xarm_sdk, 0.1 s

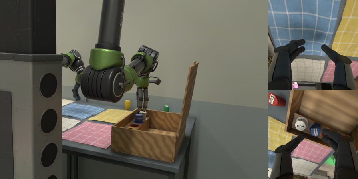R 409 -186 935, 0 0 -100, -85 -52 0, 48, tips 0 -33 146, 12 33 147, -12 33 147. L 574 219 888, 0 0 -100, -1 -100 0, 44, tips 0 31 146, 12 -30 147, -12 -30 147. Base. Camera -591 -529 1200, 92 35 -18, 36 -93 5
right.set_servo_cartesian([409.4, -186.3, 934.7, -179.9, 0.2, -58.5])
right.set_gripper_position(325)
right.move_thumb(0.0, -32.6, 146.1)
right.move_index(11.5, 32.7, 146.6)
right.move_middle(-11.5, 32.8, 146.9)
left.set_servo_cartesian([573.6, 219.3, 888.0, -179.9, 0.1, -0.3])
left.set_gripper_position(294)
left.move_thumb(0.0, 30.9, 145.6)
left.move_index(11.5, -29.8, 146.8)
left.move_middle(-11.5, -29.8, 146.8)
base.move(0.0, 0.0, 0.0)

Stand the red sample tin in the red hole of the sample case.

right.set_servo_cartesian([450.3, -193.1, 947.2, -180.0, -0.1, -52.2])
right.set_gripper_position(352)
right.move_thumb(0.0, -35.0, 146.1)
right.move_index(11.5, 33.6, 146.6)
right.move_middle(-11.5, 33.7, 147.0)
left.set_servo_cartesian([574.0, 219.2, 887.8, -179.9, 0.1, -0.3])
left.set_gripper_position(296)
left.move_index(11.5, -30.5, 146.7)
left.move_middle(-11.5, -30.5, 146.7)
